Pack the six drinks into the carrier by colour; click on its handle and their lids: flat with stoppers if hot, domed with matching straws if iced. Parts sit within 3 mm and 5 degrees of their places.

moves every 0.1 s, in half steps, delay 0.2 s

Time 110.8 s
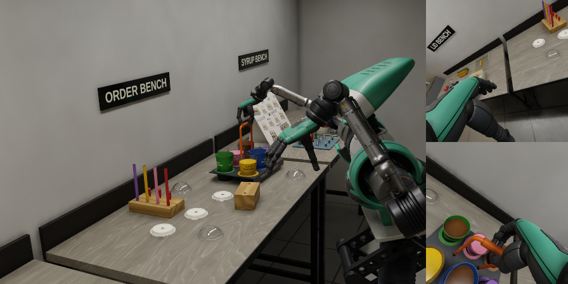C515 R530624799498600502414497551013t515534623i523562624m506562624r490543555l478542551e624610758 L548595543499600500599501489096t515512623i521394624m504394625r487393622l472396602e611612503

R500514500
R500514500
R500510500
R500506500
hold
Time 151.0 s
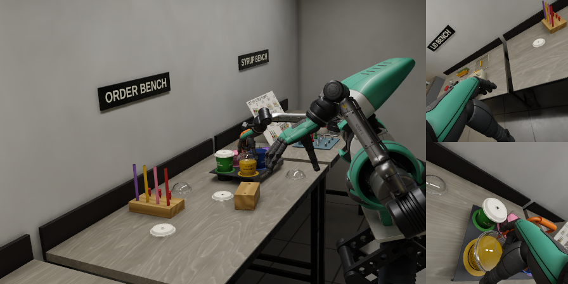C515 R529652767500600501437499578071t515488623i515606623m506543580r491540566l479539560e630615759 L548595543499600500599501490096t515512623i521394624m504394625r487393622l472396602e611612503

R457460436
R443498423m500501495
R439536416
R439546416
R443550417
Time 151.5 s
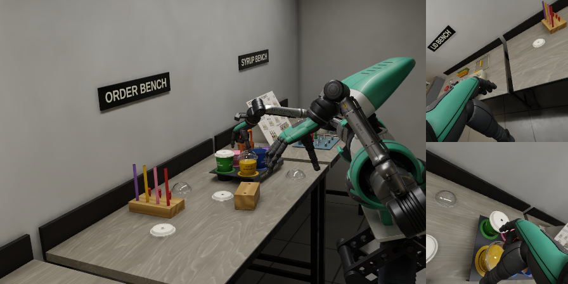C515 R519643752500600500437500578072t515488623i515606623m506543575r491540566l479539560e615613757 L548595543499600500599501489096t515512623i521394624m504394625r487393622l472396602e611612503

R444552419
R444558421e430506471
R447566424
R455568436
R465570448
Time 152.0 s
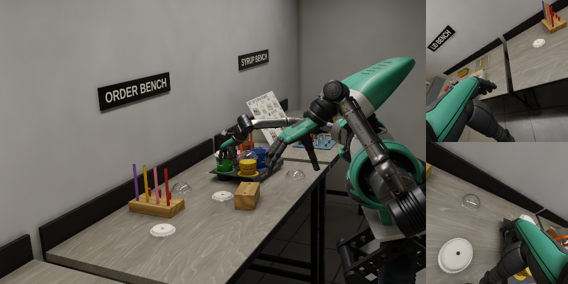C515 R505657732500600500437500578072t515488623i515606623m506544575r491540566l479539560e598615750 L548595543499600500599501489096t515512623i521394624m504394625r487393622l472396602e611612503

R477564467
R489558485
R497540497
R500518500
hold
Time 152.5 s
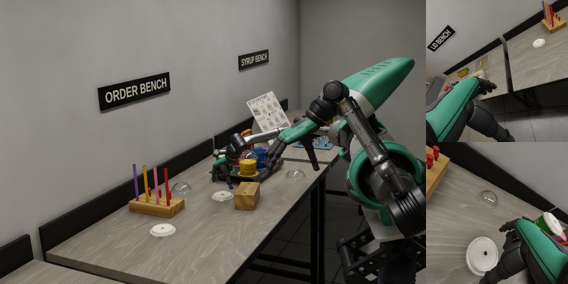C515 R499671724500600500437500578072t515488623i515606623m506544575r491540566l479539560e591619746 L548595543499600500599501489096t515512623i521394624m504394625r487393622l472396602e611612503

hold
hold
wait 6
R502512499
R502524499
R502532499
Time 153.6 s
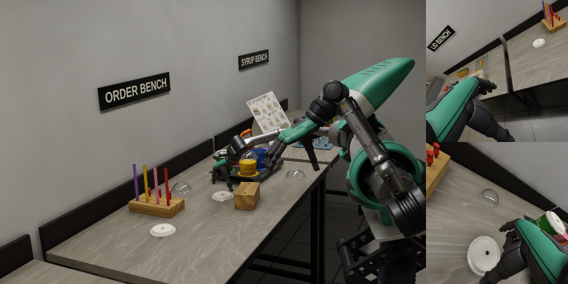C515 R499672724500600500437500578072t515488623i515606623m506544575r491540566l479539560e591619746 L548595543499600500599501489096t515512623i521394624m504394625r487393622l472396602e611612503

R502532499
R502532499
R500532500
R500528500
R500522500
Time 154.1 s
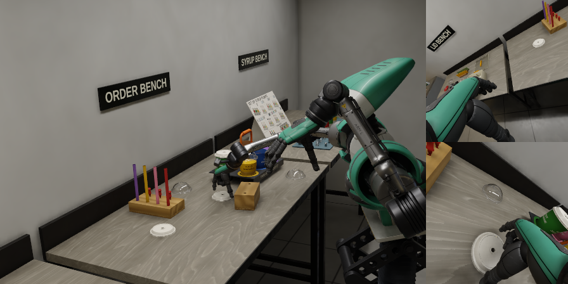C515 R500681724500600500437500578072t515488623i515606623m506544575r491540566l479539560e591622746 L548595543499600500599501489096t515512623i521394624m504394625r487393622l472396602e611612503

hold
hold
R502502499
Ri500499501
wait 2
R500502500i501499500
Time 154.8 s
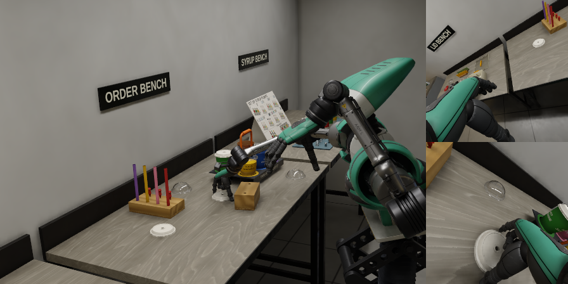C515 R500684724500600500437500578072t515488623i515606623m506544575r491540566l479539560e591623745 L548595543499600500599501489096t515512623i521394624m504394625r487393622l472396602e611612503

Rt500502500i500492502
Rt500505501i500489502
Ri500489502
Rt500509501i500491501
Rt500509501i500492501
Rt500504501i500496501
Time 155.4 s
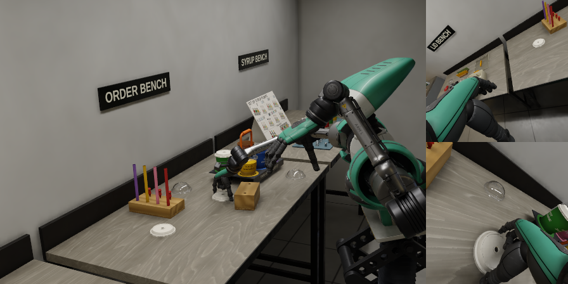C515 R499683724500600500437500578067t515490623i515600625m506544575r491540566l479539560e591623745 L548595543499600500599501489096t515512623i521394624m504394625r487393622l472396602e611612503

Rt500506502i500492502m500500498r499500499l500500499
Rm500500497r500500497l500500498
Ri501491501m500500497l500500497
Rm500500497r500500497
hold
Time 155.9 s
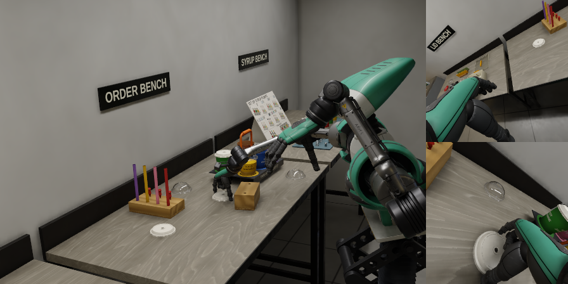C515 R499683724500600500437500578063t515493624i514599625m506544572r490540564l479539558e591623745 L548595543499600500599501489096t515512623i521394624m504394625r487393622l472396602e611612503

Rt500507501m500500497r500501498l500501498
hold
hold
R502486499
R502464499500502500500
R501434502500506500500
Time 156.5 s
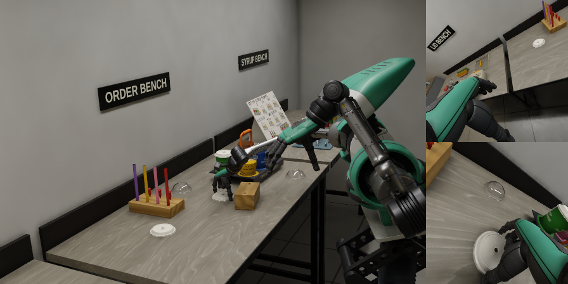C515 R500683724500600500437500578062t515493624i515598624m506544568r491541561l479540555e591623745 L548595543499600500599501489096t515512623i521394624m504394625r487393622l472396602e611612503

R503416503500510500500
R507400510500512500500
R512392517500514500500
R518388526499516498500
R527390533499516498500
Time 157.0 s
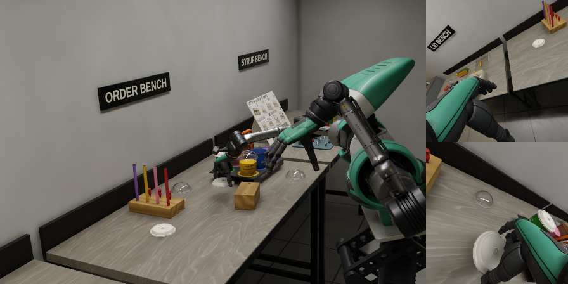C515 R501665725499600500443500582063t515493624i515598624m506544568r491541561l479540555e591618746 L548595543499600500599501489096t515512623i521394624m504394625r487393622l472396602e611612503

R535396546500516500500
R543406558500516500500
R551420570500516500500e544472522
R558434578500516500500t501506501r499501499
R564450585501516497500
